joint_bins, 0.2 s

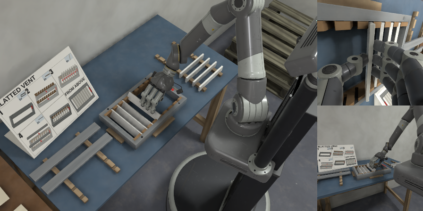R joints 57 37 38 130 27 39 -143, 472 28 67, 15 66 -74, 18 72 67, 3, tips 0 -14 175, 30 12 178, 0 12 177, -30 11 178. Torso joints 730. Camera 76 880 1392, 22 -54 -81, -89 -46 6

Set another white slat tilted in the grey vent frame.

126 135 129 129 134 116 127 0 128 128 128 128 128 128 128 128 128 128 128 128 128
